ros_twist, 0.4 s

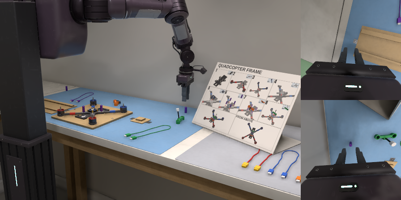R 567 -362 77, 1 1 -100, -100 -5 -1, 30. L 337 456 132, 29 25 -92, 4 -97 -25, 22. Base. Camera -895 -925 494, 86 44 -26, 46 -89 -1

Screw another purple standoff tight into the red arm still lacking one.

right_twist: {linear: {x: 0.005, y: -0.008, z: -0.028}, angular: {x: -0.01, y: 0.02, z: 0.03}}
right_gripper: {position: 0.030}
left_twist: {linear: {x: -0.001, y: 0.000, z: 0.000}, angular: {x: 0.00, y: 0.00, z: 0.00}}
left_gripper: {position: 0.022}
cmd_vel: {linear: {x: 0.000, y: 0.000}, angular: {z: 0.000}}
